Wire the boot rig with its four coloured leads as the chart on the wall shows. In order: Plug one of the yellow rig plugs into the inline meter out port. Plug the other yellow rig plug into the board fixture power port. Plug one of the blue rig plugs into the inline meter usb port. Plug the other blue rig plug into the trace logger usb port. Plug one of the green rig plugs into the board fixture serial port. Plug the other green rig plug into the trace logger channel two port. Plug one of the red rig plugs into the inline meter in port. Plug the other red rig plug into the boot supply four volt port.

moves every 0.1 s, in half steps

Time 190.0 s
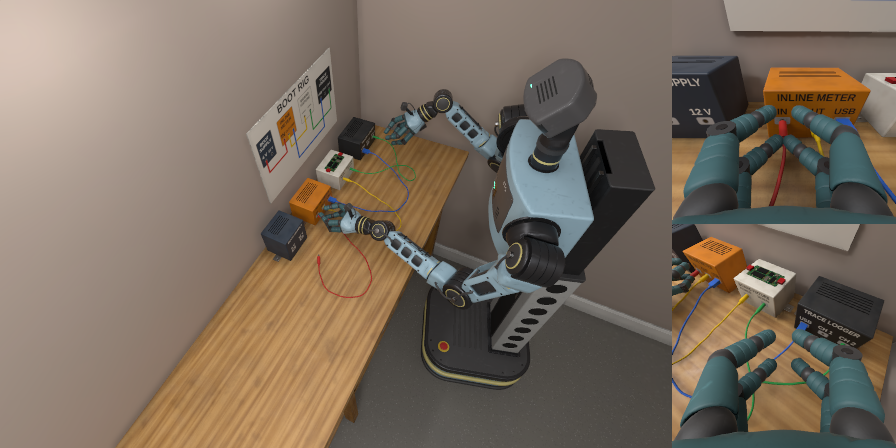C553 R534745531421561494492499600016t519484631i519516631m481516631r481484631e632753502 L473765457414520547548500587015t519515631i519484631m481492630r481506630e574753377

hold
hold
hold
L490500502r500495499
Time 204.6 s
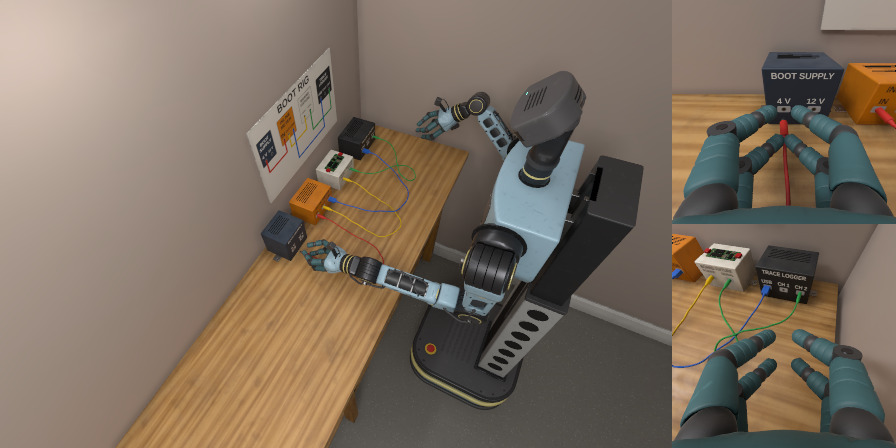C553 R564746539423561519523499597016t519484631i519516631m481516631r481484631e650753480 L461764418415524546548500588014t519515632i519485631m481493631r481508632e580758367

L501500497
hold
hold
hold
L500500496
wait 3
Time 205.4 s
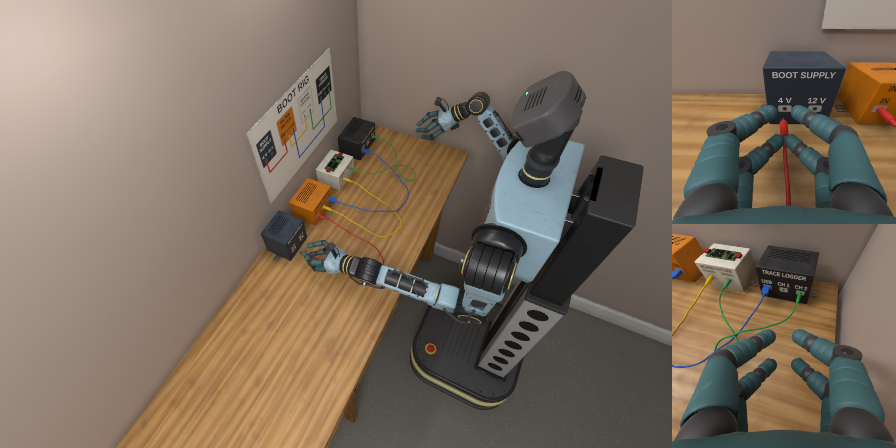C553 R564746539423561519523499597016t519484631i519516631m481516631r481484631e650753480 L461764418415524546548500588014t519515632i519485631m481493631r481508632e580758367

L496500502504502503500
L489502506505504504500
L483504507505506506500
L483504507504506507500
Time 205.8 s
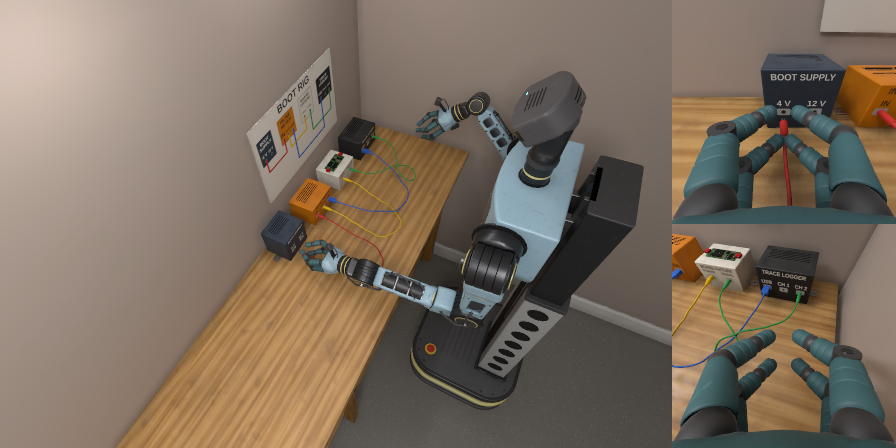C553 R564746539423561519523499597016t519484631i519516631m481516631r481484631e650753480 L459764419415521549550500587014t519515632i519485631m481493631r481508632e577758364

L485502506503506505500
L488500504
L492498502
L492500502
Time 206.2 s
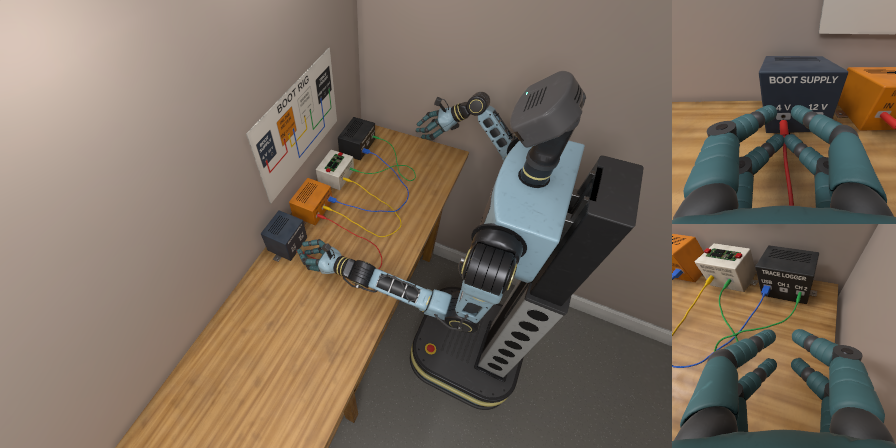C553 R564746539423561519523499597016t519484631i519516631m481516631r481484631e650753480 L457765420416519551552500586014t519515632i519485631m481493631r481508632e573759362

L491498505
L489498506
hold
L496500500
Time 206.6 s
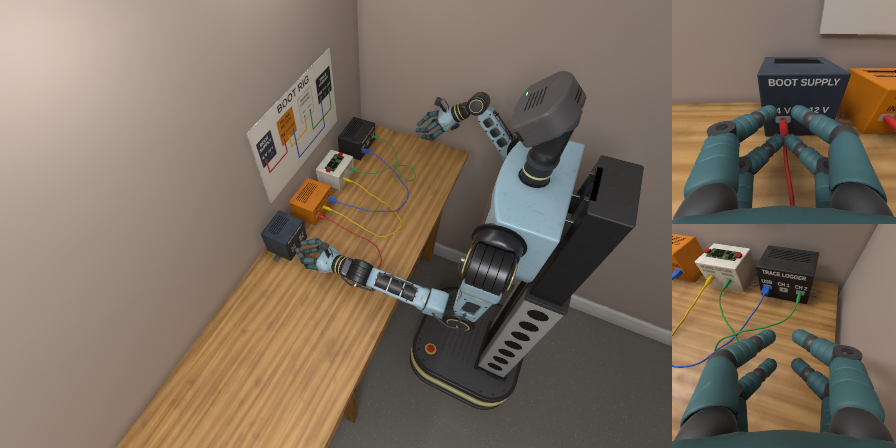C553 R564746539423561519523499597016t519484631i519516631m481516631r481484631e650753480 L455764421416519551552500586014t519515632i519485631m481493631r481508631e572759363

hold
hold
hold
L492498502
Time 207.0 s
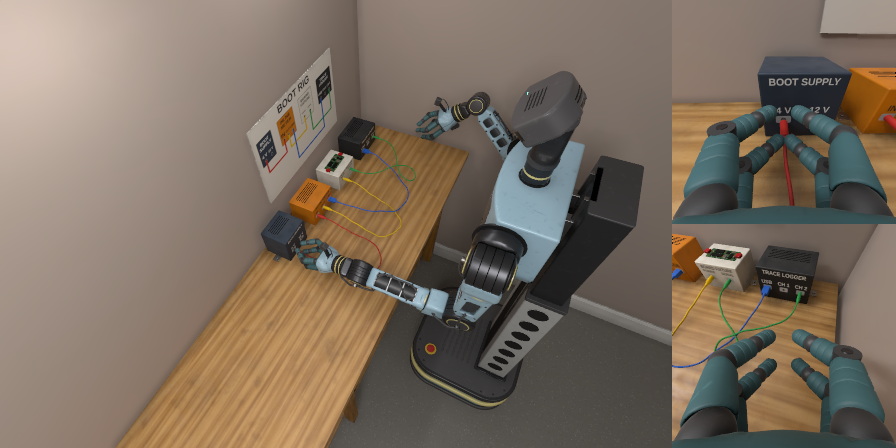C553 R564746539423561519523499597016t519484631i519516631m481516631r481484631e649753480 L455765421416519551552500586014t519515632i519485631m481493631r481508631e571759363

L486498507
L479498511
L476498510
L480500508
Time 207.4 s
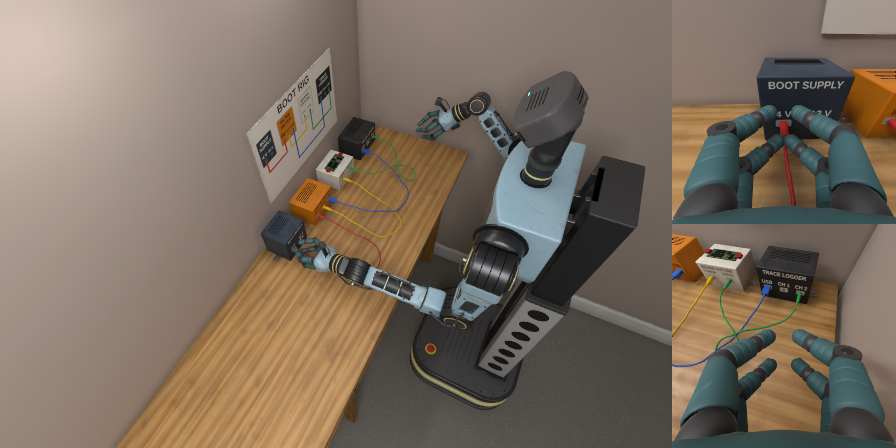C553 R565745538423561519523499597016t519484631i519516631m481516631r481484631e649753480 L453764422416520551552500586014t519515632i519485631m481494631r481508631e569758364

Lr500493498
hold
hold
L493502504
L500502500
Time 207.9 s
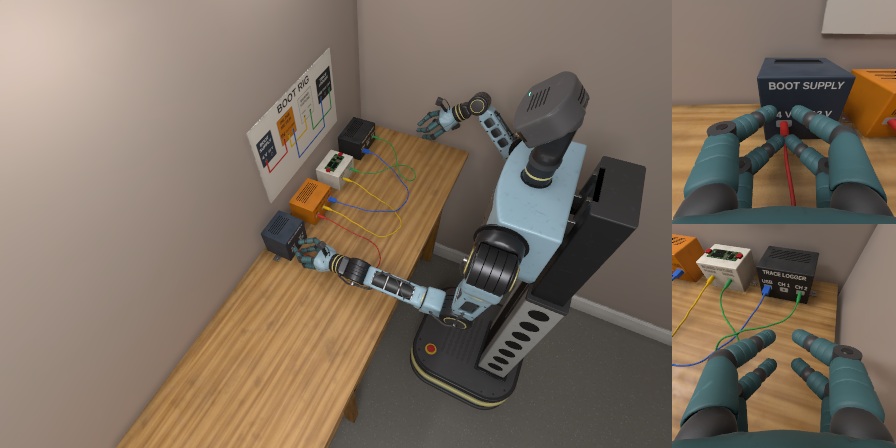C553 R565745538423561519523499597016t519484631i519516631m481516631r481484631e650753480 L453764422416520551552500586014t519515632i519485631m481494631r481508631e569758364

L504502498
L505500497
L505500497
hold
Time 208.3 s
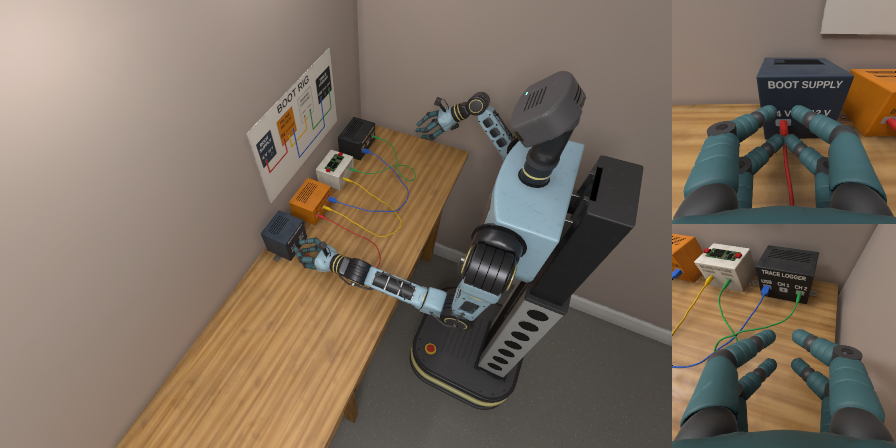C553 R564746539423561519523499597016t519484631i519516631m481516631r481484631e649753480 L454764422416519551552500586014t519515632i519485631m481493631r481508631e570759364

L503500496m500510496
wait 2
Lt500501499i500499500m500492499r500509499
Lm500488499r500510499
Lt500501500m500487499r500511499
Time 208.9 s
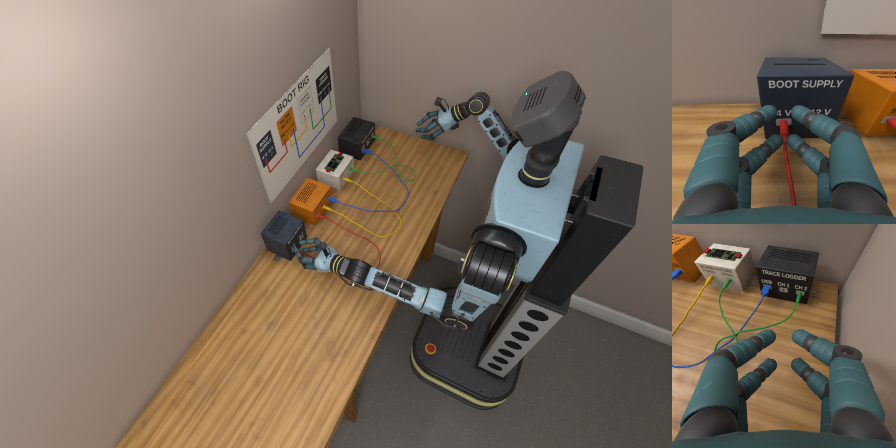C553 R564746539423561519523499597016t519484631i519516631m481516631r481484631e650753480 L454765422416519551552500586015t519516631i519484631m481489631r481513631e570759363

Lm500493500r500505500
Lm500499500r500501500
Lr500498500
hold
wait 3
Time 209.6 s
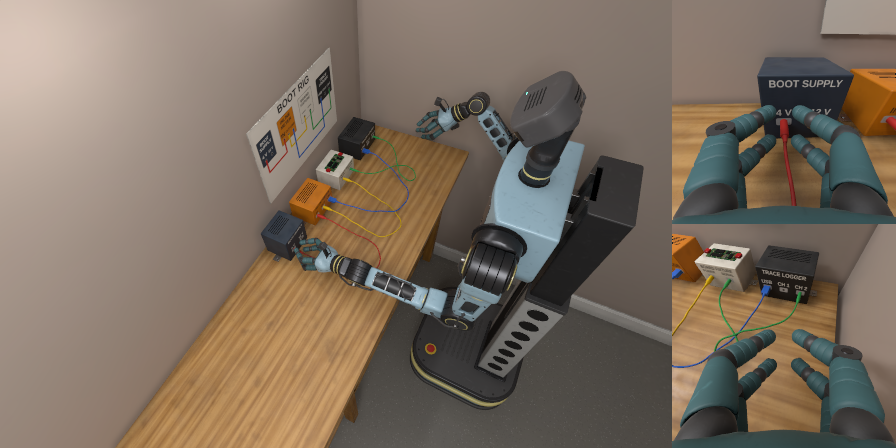C553 R564746539423561519523499597016t519484631i519516631m481516631r481484631e650753480 L454764422416519551552500586016t519516631i519484631m481483631r481516631e571759363

L506492495t500512500i500488500m500488501r500512501
L513484491t500514500i500486500m500487501r500514501
L524470485498500496500m500488500
L535456480495500491500r500507500
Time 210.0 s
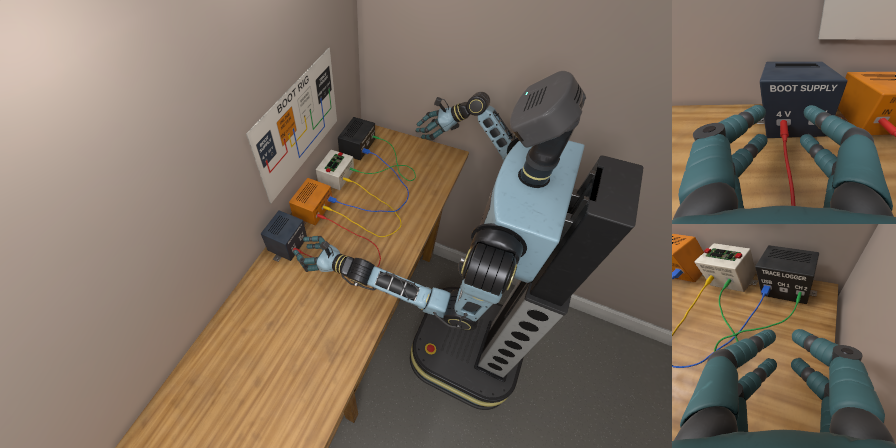C553 R564746539423561519523499597016t519484631i519516631m481516631r481484631e650753480 L457761420416520551552500586041t519529631i519472631m481472631r481528632e573759363

L543446475491500482500
L547440473485500476500
L548438471482500469500e498500514
L548438471480500465500e476500506
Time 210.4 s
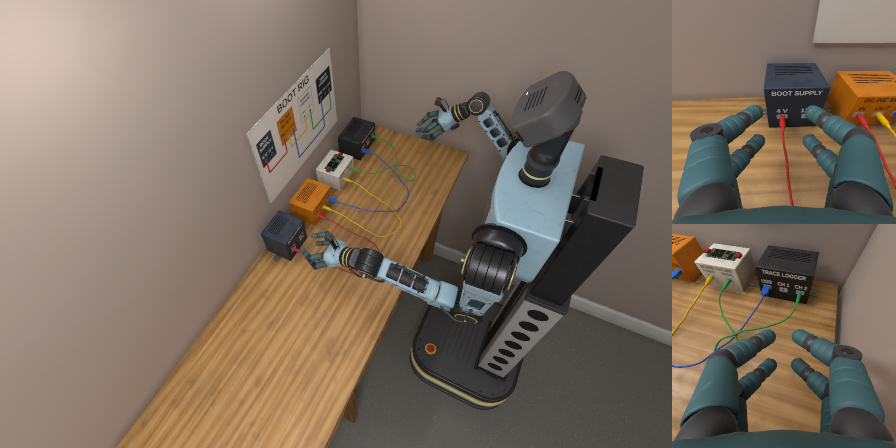C553 R564746539423561519523499597016t519484631i519516631m481516631r481484631e650753480 L465751416421537548552500585044t519530631i519470631m481470631r481530632e577758367

L547440469478498462500e457500509
L546442472478500462500e445496524
L545446474476500463500
L542450476478500466500
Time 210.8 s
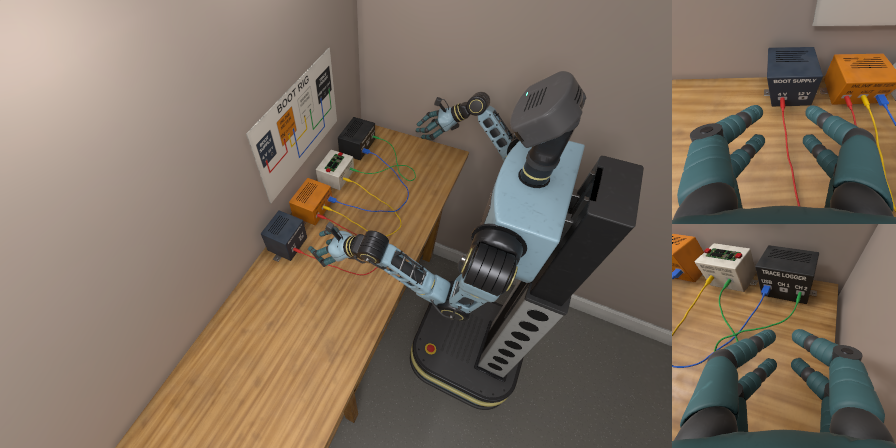C553 R564746539423561519523499597016t519484631i519516631m481516631r481484631e649753480 L474742411432560541552500586044t519530631i519470631m481470631r481530632e569758370

L535458480483500473500
L526470484489500479500
L513484491494500488500
L506492495
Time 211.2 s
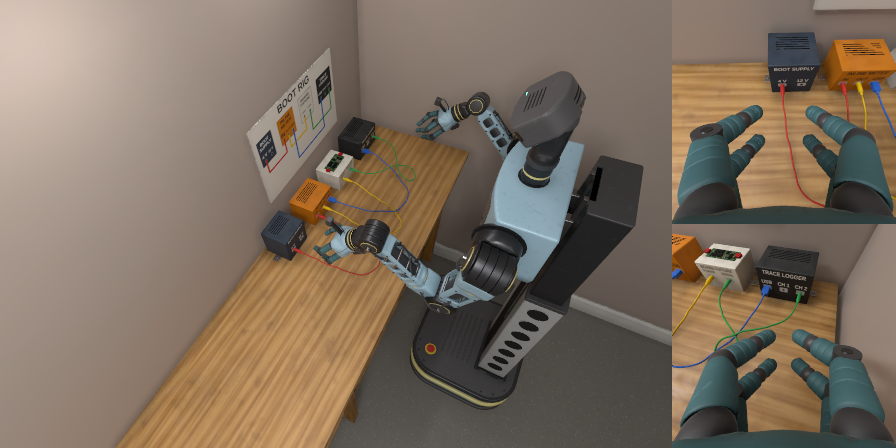C553 R564746539423561519523499597016t519484631i519516631m481516631r481484631e650753480 L478737408439570537552500586044t519530631i519470631m481470631r481530632e561756374

hold
hold
hold
hold
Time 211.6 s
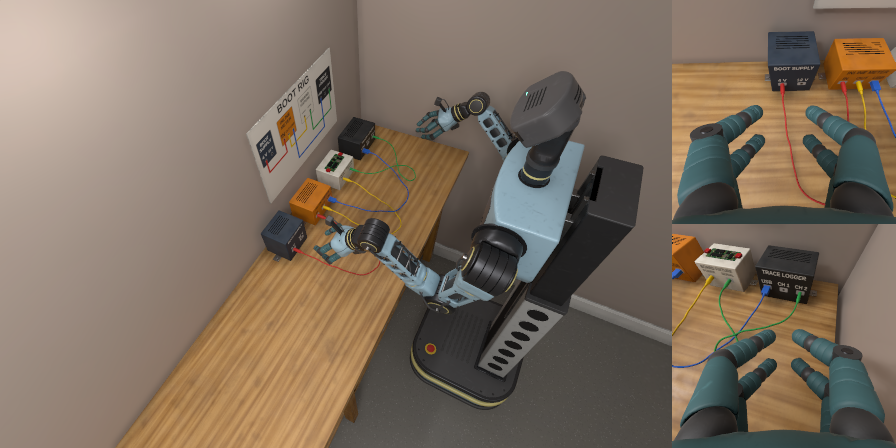C553 R564746539423561519523499597016t519484631i519516631m481516631r481484631e650753480 L478737408439570537552500586044t519530631i519470631m481470631r481530632e560756374

hold
hold
hold
hold
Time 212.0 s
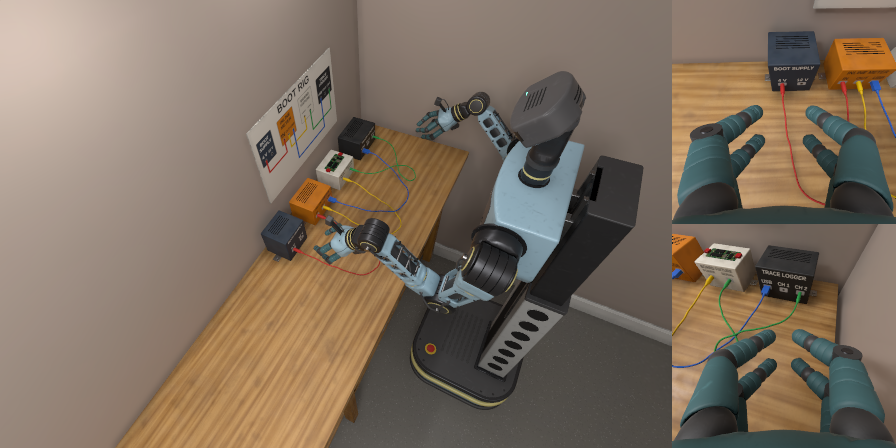C553 R564746539423561519523499597016t519484631i519516631m481516631r481484631e650753480 L478737408439570537552500586044t519530631i519470631m481470631r481530632e560756374

done
